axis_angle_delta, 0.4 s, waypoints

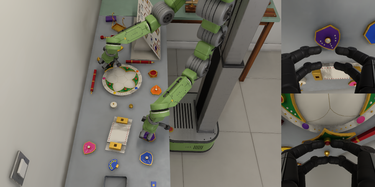R 576 -4 64, 25 -28 -93, 69 72 -4, 9, tips 18 -13 130, 18 12 131, -18 6 128, -18 -7 128. L 334 444 48, 23 -7 -97, 26 96 0, 25, tips 18 21 131, 18 -21 131, -18 -20 130, -18 20 130. Base. Camera 341 1064 1269, 2 -58 -82, -100 -3 0

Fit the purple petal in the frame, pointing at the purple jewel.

right position: -1.1 1.8 -1.5; rotation: 0.15 0.04 -0.99 4.0; gripper: 0.0; thumb: 0.0 0.5 -0.3; index: 0.0 -0.8 -0.4; middle: 0.0 -0.3 -0.1; ring: 0.0 0.3 -0.1
left position: 0.0 0.0 0.0; thumb: 0.0 0.1 0.0; index: 0.0 0.0 0.0; middle: 0.0 0.0 0.0; ring: 0.0 0.0 0.0
base: 0.0 0.0 0.0
